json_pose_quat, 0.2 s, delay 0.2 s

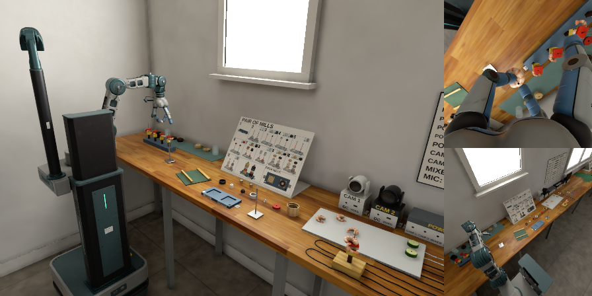R 12 -547 1101, 2 -4 -100, -3 -100 3, 14, tips 0 -17 157, 111 0 148, 0 16 157, -111 0 148. Base. Camera -1563 555 1558, 64 -70 -33, -73 -68 2
{"arm": {"position": [0.012, -0.547, 1.101], "rotation": [0.017, 1.000, -0.017, 0.012], "gripper": 0.014, "thumb": [0.000, -0.017, 0.157], "index": [0.111, 0.000, 0.148], "middle": [0.000, 0.016, 0.157], "ring": [-0.111, 0.000, 0.148]}, "base": [0.000, 0.000, 0.000]}

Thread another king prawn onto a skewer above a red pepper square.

{"arm": {"position": [0.011, -0.547, 1.101], "rotation": [0.017, 1.000, -0.017, 0.013], "gripper": 0.000, "thumb": [0.000, -0.014, 0.155], "index": [0.110, 0.000, 0.149], "middle": [0.000, 0.012, 0.156]}}
